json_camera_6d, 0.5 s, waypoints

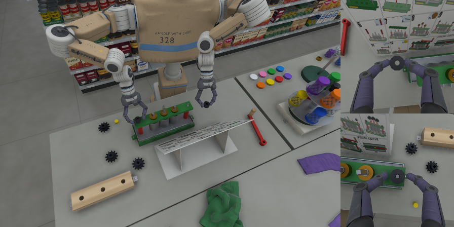R -160 28 889, 18 84 52, -89 36 -27, 42, tips 0 -29 146, 0 29 147. L 187 -49 929, 11 84 53, -95 25 -20, 30, tips 0 23 146, 0 -23 147. Base. Camera 944, 3 -54 -84
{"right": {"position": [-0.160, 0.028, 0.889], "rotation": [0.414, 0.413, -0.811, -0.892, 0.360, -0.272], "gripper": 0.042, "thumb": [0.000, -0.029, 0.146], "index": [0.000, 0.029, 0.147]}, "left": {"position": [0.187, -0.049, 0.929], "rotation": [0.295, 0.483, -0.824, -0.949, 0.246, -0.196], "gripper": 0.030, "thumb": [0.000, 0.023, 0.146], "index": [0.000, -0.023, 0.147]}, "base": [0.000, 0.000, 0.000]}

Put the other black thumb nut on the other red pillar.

{"right": {"position": [-0.160, 0.028, 0.889], "rotation": [0.414, 0.412, -0.812, -0.892, 0.360, -0.272], "gripper": 0.042, "thumb": [0.000, -0.030, 0.146], "index": [0.000, 0.030, 0.147]}, "left": {"position": [0.124, -0.080, 0.902], "rotation": [-0.039, 0.497, -0.867, -0.997, -0.073, 0.003], "gripper": 0.014, "thumb": [0.000, 0.018, 0.145], "index": [0.000, -0.016, 0.145]}, "base": [0.000, 0.000, 0.000]}
